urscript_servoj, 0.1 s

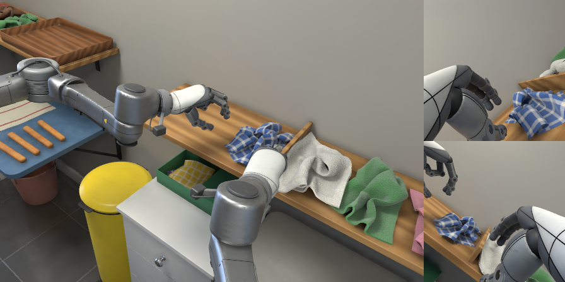R joints 61 96 -70 126 9 -29 93, 650 -327 1152, 56 15 -82, 79 20 58, 59, tips 12 13 134, 26 89 135, 7 88 135, -11 44 71. L joints 81 31 -74 102 8 -66 86, 732 -114 1161, 60 -23 -77, -72 27 -64, 33, tips 15 -26 134, 26 -75 135, 7 -76 135, -11 -43 71. Torso joints 723. Base. Camera 162 -572 1637, 62 51 -60, 67 -74 7
servoj([1.0561, 1.6739, -1.2286, 2.2070, 0.1512, -0.5059, 1.6177]) # right
rq_move(110) # right
set_thumb([0.012, 0.013, 0.134]) # right
set_index([0.026, 0.089, 0.135]) # right
set_middle([0.007, 0.088, 0.135]) # right
set_ring([-0.011, 0.044, 0.071]) # right
servoj([1.4132, 0.5387, -1.2880, 1.7870, 0.1452, -1.1585, 1.5085]) # left
rq_move(173) # left
set_thumb([0.015, -0.026, 0.134]) # left
set_index([0.026, -0.075, 0.135]) # left
set_middle([0.007, -0.076, 0.135]) # left
set_ring([-0.011, -0.043, 0.071]) # left
set_torso([0.723])
set_base([0.000, 0.000, 0.0000])

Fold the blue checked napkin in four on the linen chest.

rq_move(109) # right
set_thumb([0.012, 0.014, 0.134]) # right
set_index([0.026, 0.088, 0.135]) # right
servoj([1.4131, 0.5366, -1.2884, 1.7834, 0.1443, -1.1567, 1.5083]) # left
set_thumb([0.014, -0.026, 0.134]) # left
set_middle([0.007, -0.075, 0.135]) # left
set_ring([-0.011, -0.043, 0.072]) # left
